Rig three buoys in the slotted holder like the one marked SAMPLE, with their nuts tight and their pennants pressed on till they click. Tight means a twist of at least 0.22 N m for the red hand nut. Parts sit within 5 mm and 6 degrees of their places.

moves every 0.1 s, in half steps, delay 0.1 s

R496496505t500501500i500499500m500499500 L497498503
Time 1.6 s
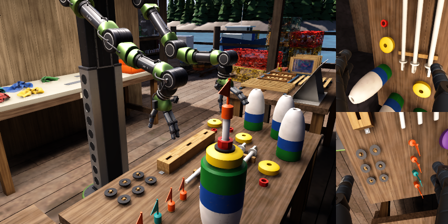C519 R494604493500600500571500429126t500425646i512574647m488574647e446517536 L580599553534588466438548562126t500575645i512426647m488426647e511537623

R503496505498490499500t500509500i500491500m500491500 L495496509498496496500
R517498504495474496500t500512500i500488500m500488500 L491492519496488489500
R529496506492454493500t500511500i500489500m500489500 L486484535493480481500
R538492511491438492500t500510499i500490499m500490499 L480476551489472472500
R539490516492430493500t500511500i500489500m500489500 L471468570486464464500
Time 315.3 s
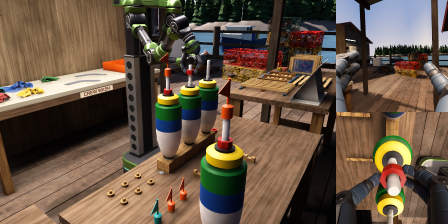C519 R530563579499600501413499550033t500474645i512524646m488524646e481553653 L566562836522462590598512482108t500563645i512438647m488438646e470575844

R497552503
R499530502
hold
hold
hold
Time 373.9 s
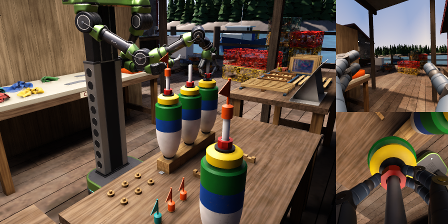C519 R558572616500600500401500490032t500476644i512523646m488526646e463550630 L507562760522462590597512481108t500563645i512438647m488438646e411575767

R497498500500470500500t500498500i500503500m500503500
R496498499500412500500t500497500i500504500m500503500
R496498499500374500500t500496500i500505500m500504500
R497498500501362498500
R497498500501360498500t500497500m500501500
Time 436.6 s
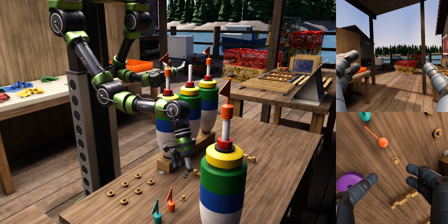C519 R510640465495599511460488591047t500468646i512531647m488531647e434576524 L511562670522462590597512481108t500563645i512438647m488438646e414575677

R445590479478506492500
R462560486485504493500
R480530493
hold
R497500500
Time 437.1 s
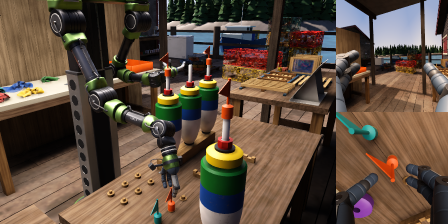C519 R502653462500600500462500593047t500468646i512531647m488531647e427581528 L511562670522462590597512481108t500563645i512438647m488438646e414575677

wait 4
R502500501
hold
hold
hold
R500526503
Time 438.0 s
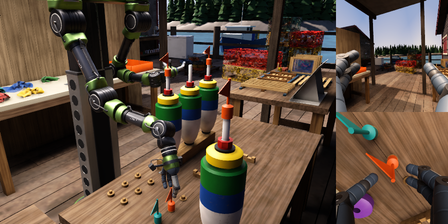C519 R502653462500600500462500593047t500468646i512531647m488531647e427581528 L511562670522462590597512481108t500563645i512438647m488438646e414575677

R500554503t500505500i500495500m500496500
R500576503i500494500m500495500
R500580500t500505500
R500570500t500506500i500494500m500495500
R499554502t500506500i500494500m500495500
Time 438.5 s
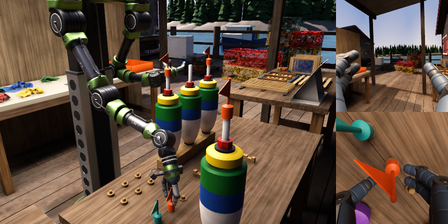C519 R503667462500600501462499593037t500473646i512526647m488527646e433576524 L511562670522462590597512481108t500563645i512438647m488438646e414575677

R497530503t500506500i500494500m500495500
Rt500506500i500494500m500495500
Rt500506500i500494500m500495500
Rt500506500i500494500m500495500
Rt500500499i500499499m500495500
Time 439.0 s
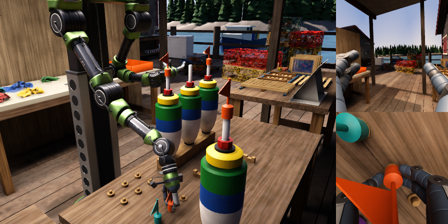C519 R503673462500600500462500593022t500480646i512519648m488520647e435575522 L511562670522462590597512481108t500563645i512438647m488438646e414575677

Rt500503499i500496499m500499500
R498498499500498500500t500514494i500488495m500492497
R500498500t500526488i500480492m500484493
R499498502t500532482i500473488m500477489
R499494502500502500500t500530484
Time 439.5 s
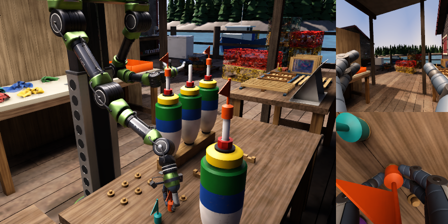C519 R503673462500600500462500592018t500483645i512518647m488518646e435574522 L511562670522462590597512481108t500563645i512438647m488438646e414575677

R499466502m500477490
R502436501t500526487i500475489m500479491
R515410505504502501500t500521491i500479492m500483493
R530400508507504504500m500482493
R552386513513506506500t500525489i500476490m500480492
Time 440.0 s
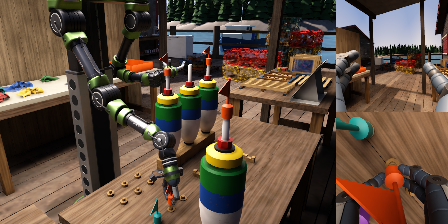C519 R504661462500600502463498593018t500483644i512518647m488518646e432578525 L510562670522462590598512481108t500563645i512438647m488438646e414575677

R568374516516508509500t500528486i500474488m500478490
R574364519521510510500t500525488i500476490m500480491
R573360523522510508500t500527486i500474488m500478490
R568358525520508507500t500529485i500473488m500477490
R566356525519508506500t500524489i500477490m500481492
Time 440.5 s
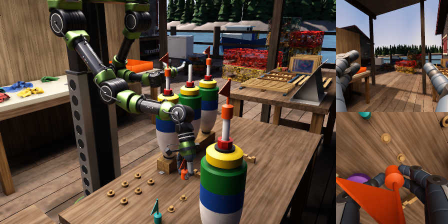C519 R519632467494599515470484594018t500483644i512518647m488518646e446565520 L511562670522462590597512481108t500563645i512438647m488438646e414575677

R564354527519508506500t500523489
R563354528520508504500t500520491i500480492m500483493
R560354528519508503500
R559354530519508503500
R555354534517506502500
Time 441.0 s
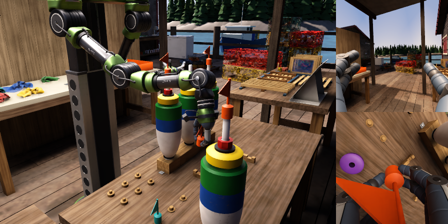C519 R534600473492595530477469592018t500483644i512518647m488518646e461544515 L511562670522462590597512481108t500563645i512438647m488438646e414575677

R552354537516506500500
R550356543511508499500
R552358550508508499500
R553364564503506500500
R555372577496506502500
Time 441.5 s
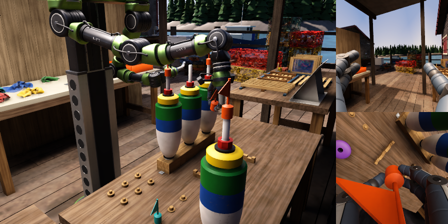C519 R547567483494592539482460590018t500483644i512518647m488518646e471519515 L511562670522462590597512481108t500563645i512438647m488438646e414575677

R557388597486506501500
R555402614479506500500
R553424631472504499500
R551438639466504497500
R546454640464504493500
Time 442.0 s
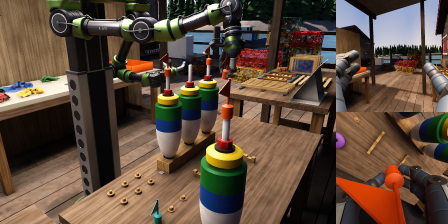C519 R561545506495596526486473595018t500483644i512518647m488518646e480506534 L511562670522462590597512481108t500563645i512438647m488438646e414575677

R538464633465502491500
R527474613470502492500
R518480587475502492500
R507488551
hold
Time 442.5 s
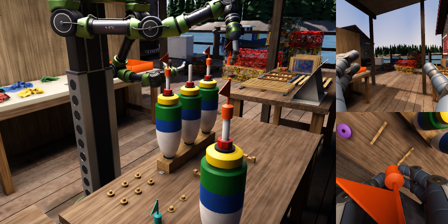C519 R569538532502600502487498599018t500483644i512518647m488518646e482507552 L511562670522462590597512481108t500563645i512438647m488438646e414575677

R497498503
hold
hold
hold
Rt500520492 B493501500
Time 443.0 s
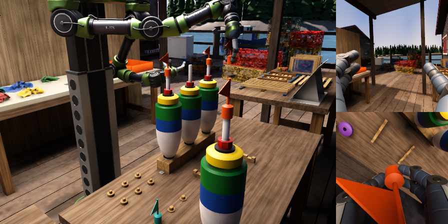C519 R569538533502600501487499599018t500483644i512518647m488518646e483506553 L511562670522462590597512481108t500563645i512438647m488438646e414575677

B481504500
B468507500
B457509500
B448511500
B441512500
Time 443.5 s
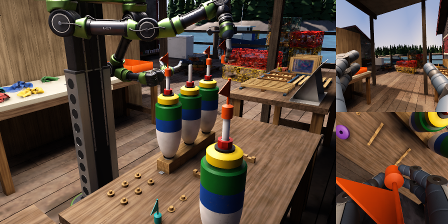C519 R560538545502600502487499599018t500483645i512518647m488518646e471507568 L501562682522462590598512482108t500563645i512438647m488438646e401575692

B439513500
B440513500
B444512500
B451510500
B460508500
